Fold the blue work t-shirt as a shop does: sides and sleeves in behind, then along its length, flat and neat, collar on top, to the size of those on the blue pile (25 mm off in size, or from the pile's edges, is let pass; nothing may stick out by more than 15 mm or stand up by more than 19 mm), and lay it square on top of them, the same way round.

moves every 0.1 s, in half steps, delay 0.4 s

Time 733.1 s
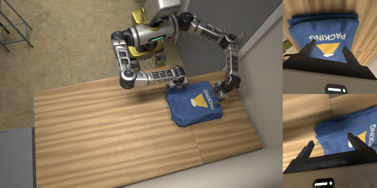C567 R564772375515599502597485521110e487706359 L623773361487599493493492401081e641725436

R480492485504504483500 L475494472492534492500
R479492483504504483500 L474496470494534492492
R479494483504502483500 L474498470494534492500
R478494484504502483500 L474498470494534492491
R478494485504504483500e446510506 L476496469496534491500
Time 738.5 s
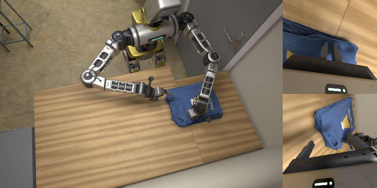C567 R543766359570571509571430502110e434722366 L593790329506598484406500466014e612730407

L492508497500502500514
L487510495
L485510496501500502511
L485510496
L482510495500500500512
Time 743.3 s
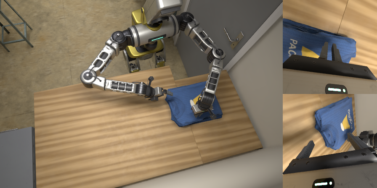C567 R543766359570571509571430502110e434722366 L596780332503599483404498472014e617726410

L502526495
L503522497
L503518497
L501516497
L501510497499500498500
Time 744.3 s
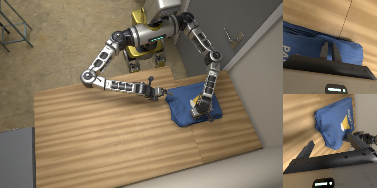C567 R543766359570571509571430502110e434722366 L597790330505598483404500472014e615730409

hold
L501508502500500500511
L505508502
L510508502502498499511
L513510505
L515510504500500500511
L518510505
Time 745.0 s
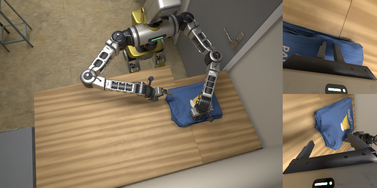C567 R543766359570571509571430502110e434722366 L597790330505598482404500472024e615731409

R502500499 L516512506503500501512
L518512505
L520512506502500499512
L520512506
L520512506502498499511
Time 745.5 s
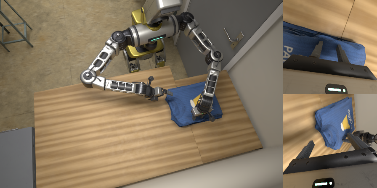C567 R543766359570571509571430502110e434722366 L600790331504598482404499472056e616731410

L520512506
L518512507502500499512
L520512506
L518512505502500499511
L518512507
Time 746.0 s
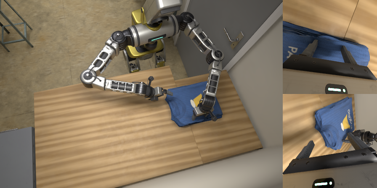C567 R543766359570571509571430502110e434722366 L603790331504598483404499472077e618731411

L518510507500498500512
L520512506
L515512504
L513512505
hold
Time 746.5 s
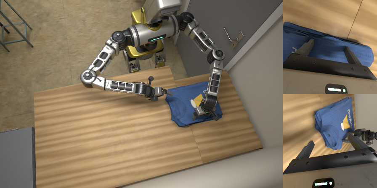C567 R543766359570571509571430502110e434722366 L606790332505598483404500472109e619731412

hold
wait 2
L502500499500500500500
L505496502
L508492503502500499500
L508480503
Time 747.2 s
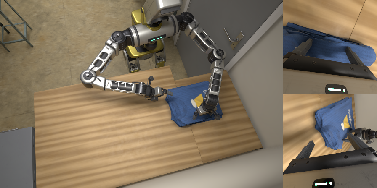C567 R543766359570571509571430502110e434722366 L608790333504598482404499472110e621731413

L503470501
L500466500
L500470500500500500497
L500476500
L500484500500500500486
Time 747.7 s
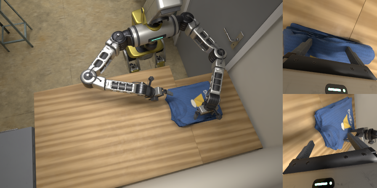C567 R543766359570571509571430502110e434722366 L609787333505598483404500472110e621729413

L508490503
L516494506502502499472
L521496508502504499500
L526496510500504500471
L529496511500506500500
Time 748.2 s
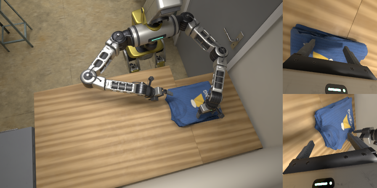C567 R543766359570571509571430502110e434722366 L610780334505598483404500472093e622726414

L527498512502506499478
L524500511502504499500
L522500510501504502500
hold
L503500503500500500500
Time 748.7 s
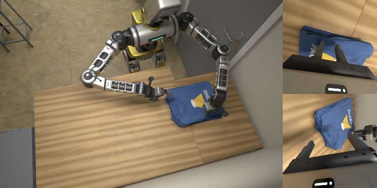C567 R543766359570571509571430502110e434722366 L616779337505599484403501476014e626725417

hold
hold
L501506497
L500514496
L498520496
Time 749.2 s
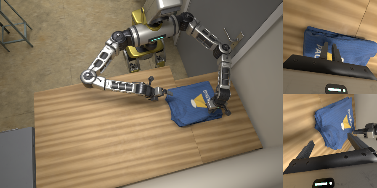C567 R543766359570571509571430502110e434722366 L619779338504599484403500478014e627725418

L498522496
L498524496
L498524496
L498524496
L498522496
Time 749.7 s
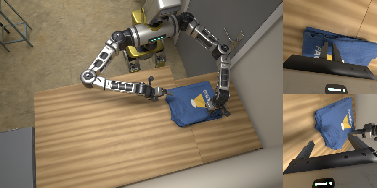C567 R543766359570571509571430502110e434722366 L619783337504599484403500478014e627727418

L498520496
L500516496497500499500
hold
L500504500
hold
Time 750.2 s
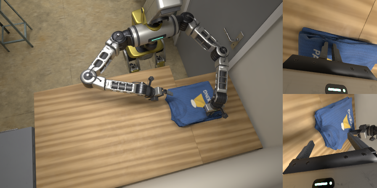C567 R543766359570571509571430502110e434722366 L619789336504599484403500478014e625730416

hold
L500504500
L500506500
L500508500
L500508500
L503508501500500500511
L508510503
L510510502501500502511
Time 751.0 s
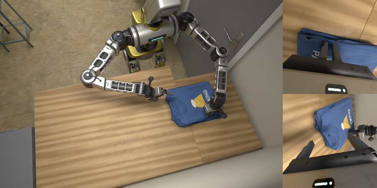C567 R543766359570571509571430502110e434722366 L619790336504598483403500478014e625730417

L512510503
L512510503502500499511
L515510504
L513510505502500499511
L518510505
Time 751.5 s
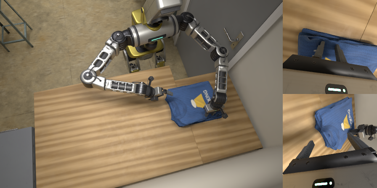C567 R543766359570571509571430502110e434722366 L620790336504598482403500478035e626731417

L515512504502500499511
L518512505
L515512504500500500511
L518512505
L515512504502500499512
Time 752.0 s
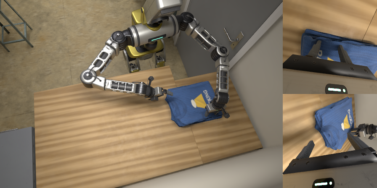C567 R543766359570571509571430502110e434722366 L623790337504598483402500478056e626731418

L518512505
L515512504502500499511
L518512505
L515512504501500497511
L518512505
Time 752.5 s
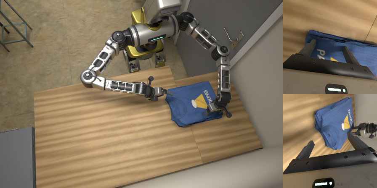C567 R543766359570571509571430502110e434722366 L626790337503598483402499478089e627731419

L512512503502500499500
L511512504
hold
hold
hold
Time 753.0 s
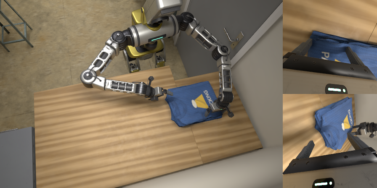C567 R543766359570571509571430502110e434722366 L629790338503598482402499478110e628731420

L504498500501500497500
L506492504
L506486504502500495500
L503476501
L499468498
L499464498
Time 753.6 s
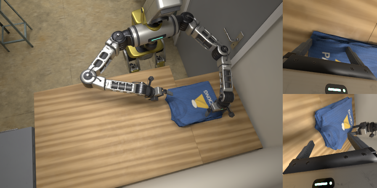C567 R543766359570571509571430502110e434722366 L630790338502598482402498478110e628731420

L498460501
L498456501
L495454502
L488454507503498501500
L484454513
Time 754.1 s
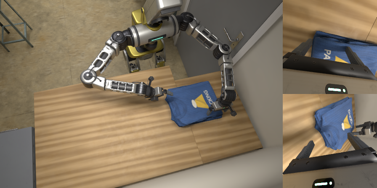C567 R543766359570571509571430502110e434722366 L630782338504598483402501478110e629726420

L480454515502498499500
L479458516504500498500
L479462516504500500500
L480468515
L484472513502498499500
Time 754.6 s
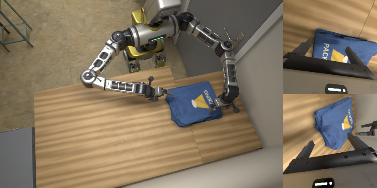C567 R543766359570571509571430502110e434722366 L627770341504599484403501477110e630721421

L491484508
hold
hold
hold
hold
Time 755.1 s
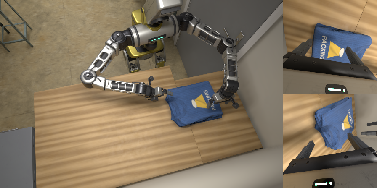C567 R543766359570571509571430502110e434722366 L623761344505599486403502476110e631717422

L496500511503500501500
L491498524
L486496532503500503500
L484496538
L483498542505500502500
L482498545505502502500
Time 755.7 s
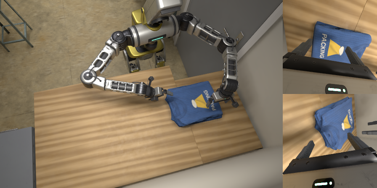C567 R543766359570571509571430502110e434722366 L621760347505599488403502476110e632717424

L482496545503502503500
L485496541503500503500
L487498534505500502500
L488500527505500502500
L494500516
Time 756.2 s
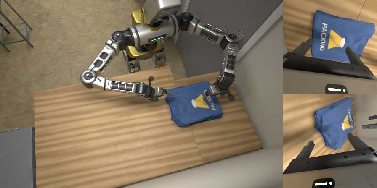C567 R543766359570571509571430502110e434722366 L616759358503600491403501477110e638717431

hold
L500500500
hold
R500500500500500500497 L500500500500500500496
R499502498 L504502498500494500500
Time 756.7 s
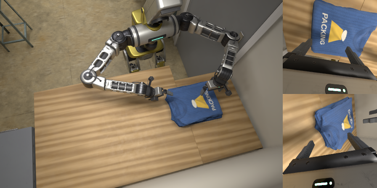C567 R543766359570571509571430502110e434722366 L614759364502600494403500477110e639717434

R501506497501498497497 L507506497501486502492
R501508497 L507508497501482502500
R503510497499498498496 L509510496501480502486
R503510497499498498500 L511510495501478502500
R502512495500496496494 L511510495501476502494
R500512496 L511510495500474500500
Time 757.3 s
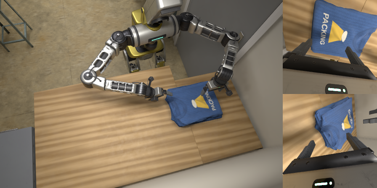C567 R543767358571570510570429503104e434723366 L615760364501600494405499470110e639718434

R500512496500498496495 L513512494500472500492
R502512495500498496500 L513514494501472502500
R501514493500496496494 L513514494501470502493
R501514493500496496500 L515514494501468502500
R502514495500496496494 L515514494501468502491
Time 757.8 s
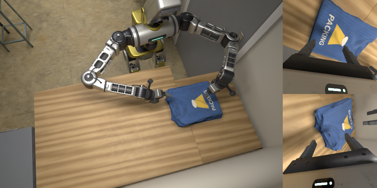C567 R544770357572568511568427505088e434725367 L618762363501600495414499449082e639719433

R504514494498496496500 L515514494501466502500
R504514494498498496493 L515514494501466502492
R502516495500498496500 L516514493501466502500
R501516493499496494494 L515516494501464502492
R501516493499496494500 L515516494501464502500
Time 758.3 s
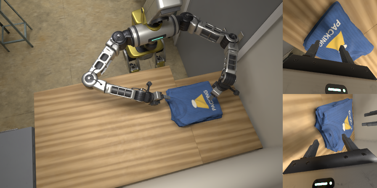C567 R544773356574565514565424506077e434728367 L622766361501600496430498428066e639720433

R503516492500496496494 L516516493500466500492
R502514495500498496500 L516514493500466500500
R502514495500498496494 L515514494503468501493
R502514495500496496500 L515512495503468501500
R502514495500496496495 L513514494500468500494
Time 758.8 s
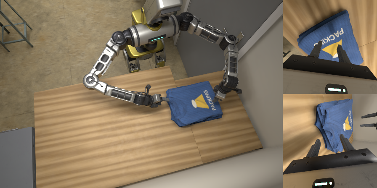C567 R545778354577561516561421509057e435733367 L626770359500600497461498408042e638723432

R502514495498498496500 L513514494500470500500
R502512495498498496496 L513512494503472501494
R502512495500498496500 L513512494501474502500
R502512495500498496496 L511510495500476500495
R501510497 L512508497500478500500
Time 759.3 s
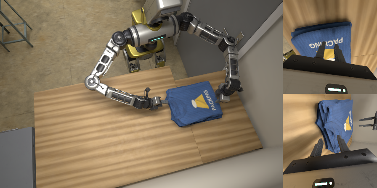C567 R545782352579558518557419511047e435736367 L630774358500600498488498401029e637724430

R501508497499498498497 L509508496500480500496
R503508497 L507508497500482500500
R501508497501498497500 L505508498502484499500
R499504498
L502502499
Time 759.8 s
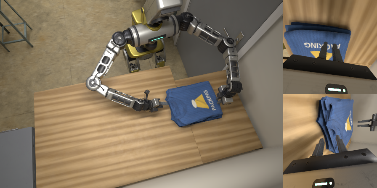C567 R546785351581556519555417512039e436740368 L633777356500600499513499401018e636725429

hold
hold
L500506500
L500512500e501496502
L503520501
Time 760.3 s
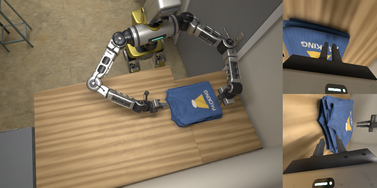C567 R546786350581554521553416513036e437741368 L635778356500600500523500403014e636726428

L504520500
L503524503
L503526501
L503526501
L503522501
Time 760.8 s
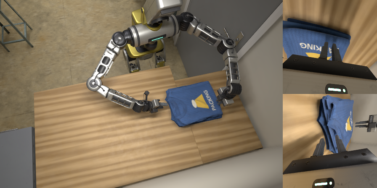C567 R546786350581555521553416513036e437741368 L635782356500600500523500403014e636726428

L503520501500498500500
L502516499
hold
L500502500
hold
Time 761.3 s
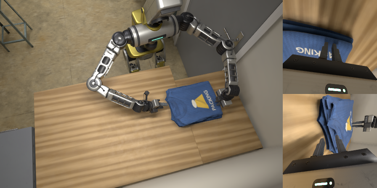C567 R546786350581555521553416513036e437741368 L636789356500600500524500403014e636729428

hold
L500504500
L500506500
L500506500
L500506500
L500506500500500500511
L502506499
L500506500
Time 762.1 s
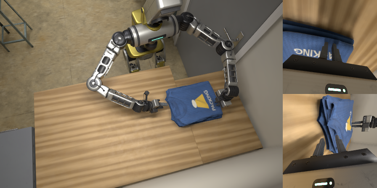C567 R546786350581555520553416513036e437741368 L636790356500600500524500403014e635730428

L500508500
L500508500500500500511
L500508500
hold
hold
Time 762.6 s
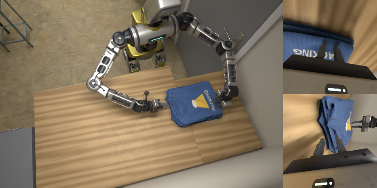C567 R546786350581554520553416513036e437741368 L636790356500600500524500403024e635730428

L500510500500500500511
hold
hold
hold
L501508502501500502512
hold
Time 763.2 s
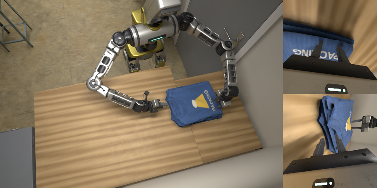C567 R546786350581554520553416513036e437741368 L636791356500600499524499403045e635730428

L501510502
hold
L501510502502500499511
hold
hold
hold
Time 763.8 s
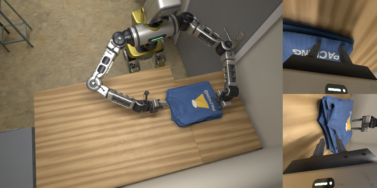C567 R546786351581554520553416513036e437741368 L636791356499600499524499403057e635730428

L501512502500500500511
hold
L500510500
hold
L500510500502500499512
hold
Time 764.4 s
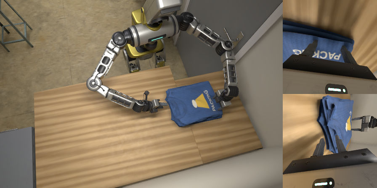C567 R546786351581554520553416513036e437741368 L636791356500600499524499403077e635730429

L500510500
hold
L500510500503500501511
hold
hold
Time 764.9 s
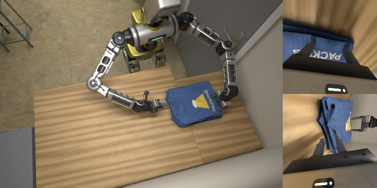C567 R546786351581554520553416513036e437741368 L636791356500600499524499403089e636730429

L500512500
L500512500502500499512
hold
L501510497
hold
hold
